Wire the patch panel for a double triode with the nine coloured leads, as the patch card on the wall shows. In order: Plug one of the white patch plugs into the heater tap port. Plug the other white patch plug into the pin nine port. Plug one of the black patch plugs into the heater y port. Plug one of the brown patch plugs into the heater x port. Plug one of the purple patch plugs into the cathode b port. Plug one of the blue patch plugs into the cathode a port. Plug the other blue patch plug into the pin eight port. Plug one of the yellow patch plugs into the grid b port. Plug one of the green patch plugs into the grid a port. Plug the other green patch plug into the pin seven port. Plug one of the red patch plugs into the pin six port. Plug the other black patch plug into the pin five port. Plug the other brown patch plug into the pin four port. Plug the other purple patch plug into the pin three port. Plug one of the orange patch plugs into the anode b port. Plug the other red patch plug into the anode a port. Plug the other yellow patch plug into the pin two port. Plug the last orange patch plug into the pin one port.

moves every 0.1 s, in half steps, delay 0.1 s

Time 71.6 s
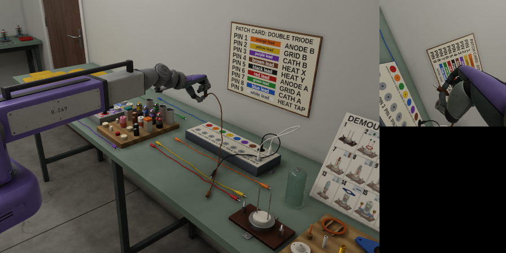C526 R517619560568573497547460578000t518537604i519558604m507533570r492528564l483531556e456590518

R612508491467494451500
R608534482463494457500
R599562474459496463500
R585582468459498469500
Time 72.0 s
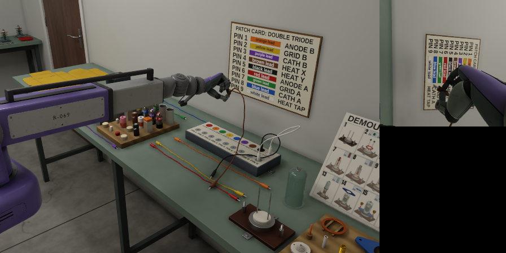C526 R541618559589545488530466589000t518537604i519558604m507533570r492528564l483531556e472600521

R575596466461500475500
R567600463464500481500
R559598467470502485500
R549590473476502489500
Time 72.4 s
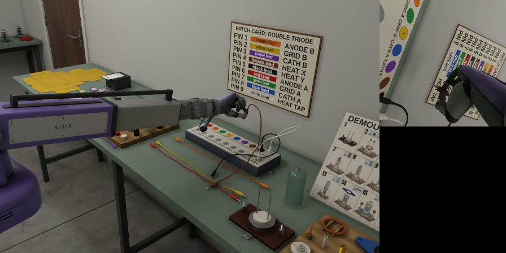C526 R557636552595524479524486596000t518537604i519558604m507533570r492528564l483531556e485619519

R530576483484502496500
R514556488492502502500
R504528494
hold
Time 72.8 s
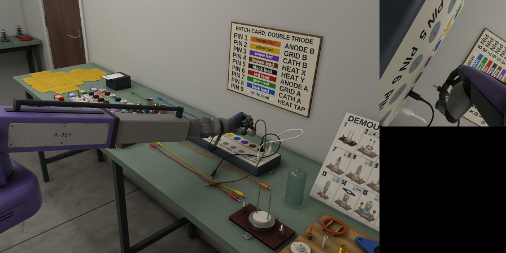C526 R564651548596517476525497597000t518537604i519558604m507533570r492528564l483531556e491633518

hold
hold
hold
hold
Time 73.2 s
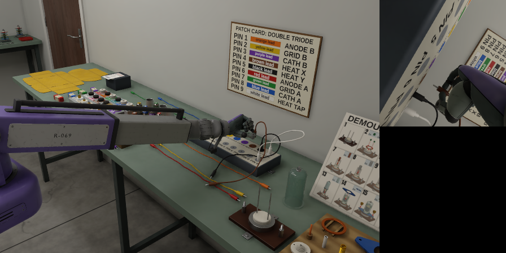C526 R565653548595517475525497597000t518537604i519558604m507533570r492528564l483531556e492634518

R498496498
hold
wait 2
R498516498
R498532498
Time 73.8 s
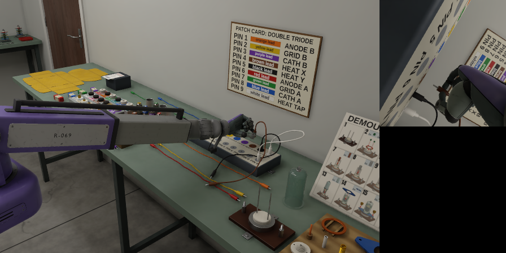C526 R565653548595517475525497597000t518537604i519558604m507533570r492528564l483531556e492633518

R498532498
R498520498
R498512498
R500506498
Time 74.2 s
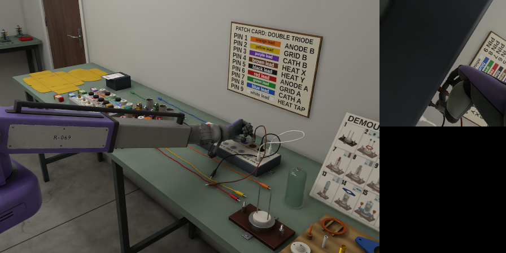C526 R564659548595517475525497597000t518537604i519558604m507533570r492528564l483531556e491639518

R500504498
R500502498
hold
hold
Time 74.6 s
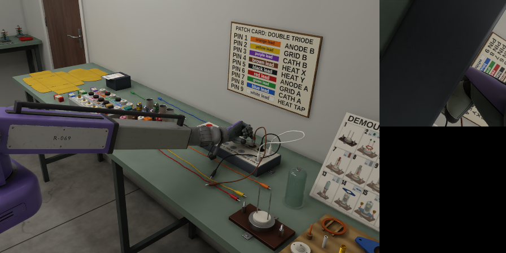C526 R564660548595517475525497597000t518537604i519558604m507533570r492528564l483531556e492640518

R498498498
hold
hold
hold
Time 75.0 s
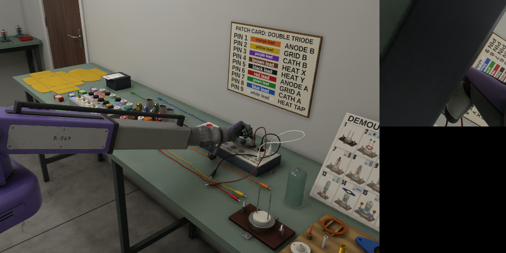C526 R564660548595517475525497597000t518537604i519558604m507533570r492528564l483531556e492640518

Rt502513493i503488493m500500503r499501500l501500503
R498500498t503522484i505481484r499501501
R496500500t505528477i507476477m500500502r500501500
R496500500r500500498l501500500
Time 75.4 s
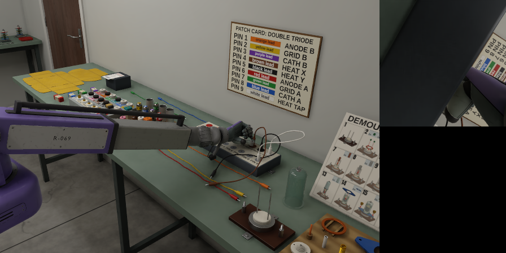C526 R564660548595517475525497597000t517538604i519557602m507533572r492529566l483531558e491640518

R498502500500500502500t505529475i506477479m500500498
R498506498500500506500
R498508498502500508500
R498508498502500508500
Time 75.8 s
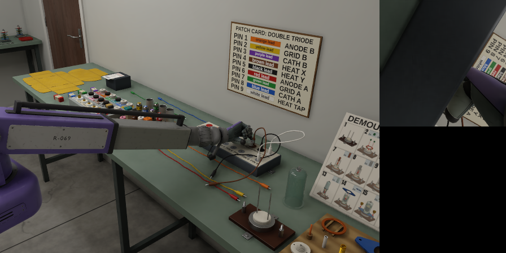C526 R564661548595520475526498597000t517539604i519557603m507533571r492529565l483531557e491640519

R500508500502500508500
R500510500502500508500
R500512498
R500514498502500504500
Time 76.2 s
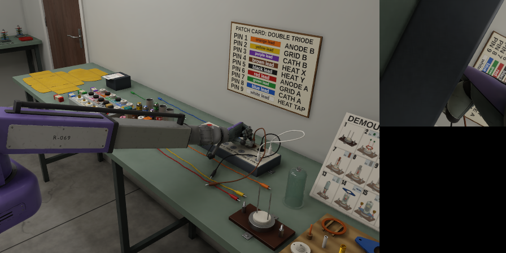C526 R564663548594525476526498597000t515539604i519557603m507533570r492529565l483531557e492639519

R500514498
R500512500
hold
hold
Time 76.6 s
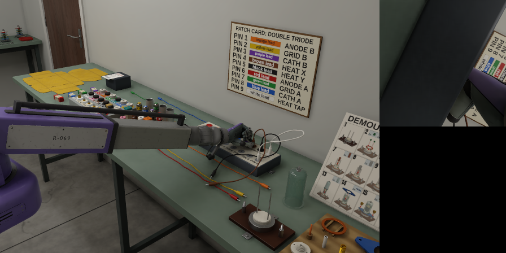C526 R564664548593526476526497597000t515539604i519557603m507533570r492529565l483531557e492640518

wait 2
R502506498t504516489i503486491r500500499
R502502498t501500500i500501500r500500499l500500499
Rt500499500r499500500l499500500
Rr499500500l500500501
Rt500499499i500501500r500500501l501500501
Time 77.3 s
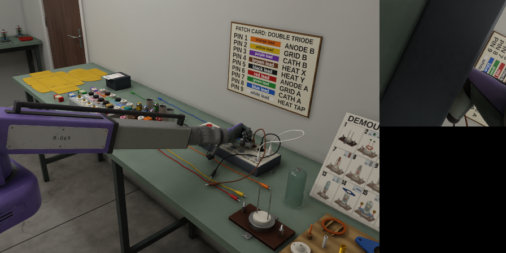C526 R563664548593526476526497597000t515538605i519558603m507533570r492529564l483531557e492640518

Rr501500500l501500500
Rt500495500i499504501m500500501r501500500l501500501
Rt501491501i498508502m500502505r500501506l500500506
Rt502490502i498509502m500502510r499501507l500500509
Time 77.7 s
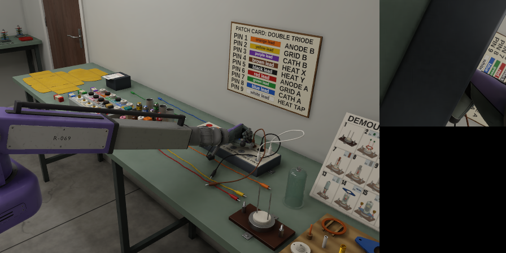C526 R564665548593526476526498597000t515534604i519561604m507533571r493529565l483531557e492640518

Rt502496500i499505501m500501506r499501505l500500505
Rt502500499i500501500m499502510r499501503l500500505
R496494500i500498500r500501503l500500505
R488480502m500501506r500501503
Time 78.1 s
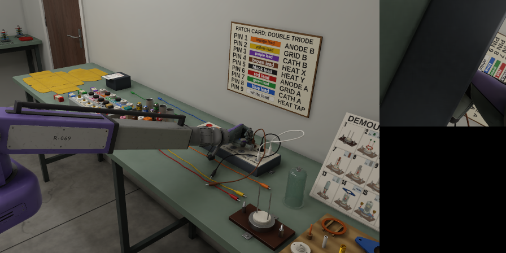C526 R564665548593526476526498597008t517528604i518568605m506535581r492530573l482531565e492640518

R474464505i500499500m500501503r500501503
R448446507504498502500m500501502r499501503l500501502
R422438510508496504500
R400444514512496506500
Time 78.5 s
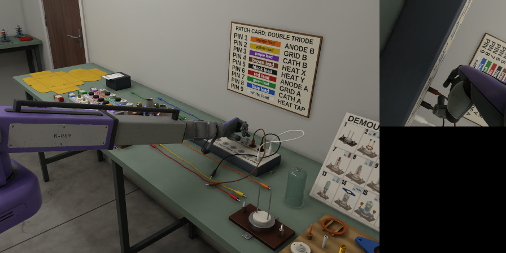C526 R557657550593528477525496597007t517529604i518567605m506536586r491531577l482531569e487634519

R388456517516498510500l500501502
R382466519518498514500m500500501
R382470519518498518500
R381476521520500520500
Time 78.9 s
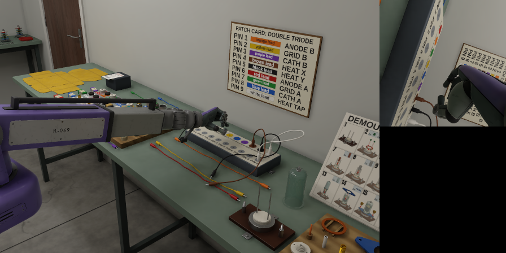C526 R534649554591537482523488596007t517529604i518567605m506536586r491532579l482532570e468624518

R383480523520500522500
R381482525521502524500
R381484525521502526500
R383486527523504529500
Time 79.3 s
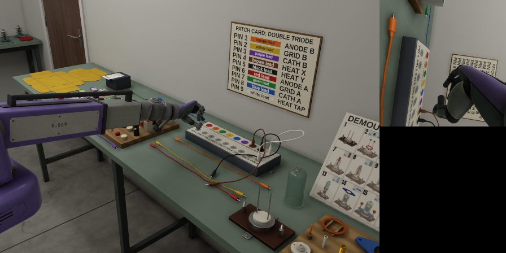C526 R510646559584553488527478594007t517529604i518567605m506536587r491532579l482532570e449617518

R385488527523506529500
R383490529523508531500
R383492529521508530500
R385494529521508530500
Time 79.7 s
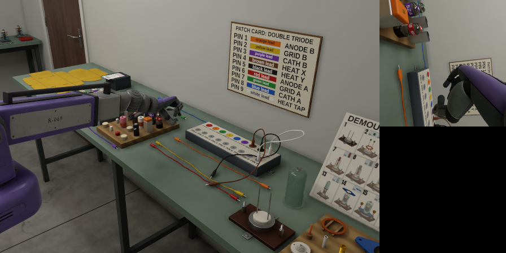C526 R485644565571570495536470588007t517529604i518567605m506536587r491532579l482532570e432610520

R387496531521510532500
R387498531519512532500
R385498533519512532500
R387500533517512532500
